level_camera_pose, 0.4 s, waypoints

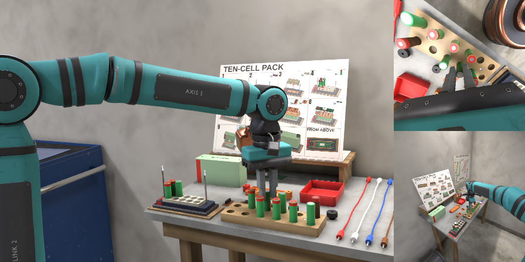R 151 346 942, 0 100 0, -97 0 -25, 17. Base. Camera 412, -1 19 98, 100 7 0
R538586486500600500403500475017 B500500500

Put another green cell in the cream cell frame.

R538580486500600500403500475010
